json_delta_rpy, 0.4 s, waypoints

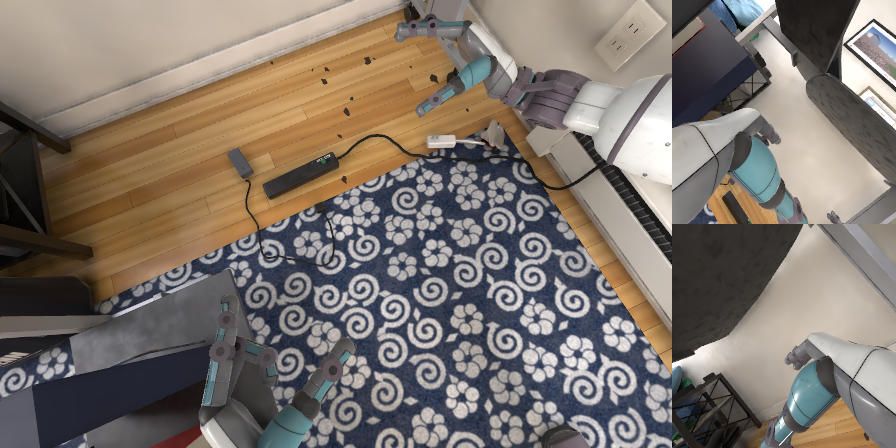R 864 -61 378, 21 96 -15, 95 -17 28, 119, tips 21 -14 152, 30 130 154, 6 130 155. L 543 294 479, 73 -68 -5, -68 -73 -12, 83, tips 21 14 152, 22 -124 154, 8 -54 95. Camera 530 215 844, 27 -7 -96, -40 -92 -5

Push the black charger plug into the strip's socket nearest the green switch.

{"right": {"position": {"x": 8.8, "y": 17.4, "z": -20.1}, "rotation": {"roll": -4.7, "pitch": 0.6, "yaw": 1.3}}, "left": {"position": {"x": 42.3, "y": -18.6, "z": -19.3}, "rotation": {"roll": -1.4, "pitch": 9.9, "yaw": -0.9}, "grip": 0.54, "thumb": {"thumb_x": 0.2, "thumb_y": -14.1, "thumb_z": 1.9}, "index": {"index_x": -0.5, "index_y": 12.6, "index_z": 0.5}, "middle": {"middle_x": 0.0, "middle_y": 0.2, "middle_z": -1.7}}}
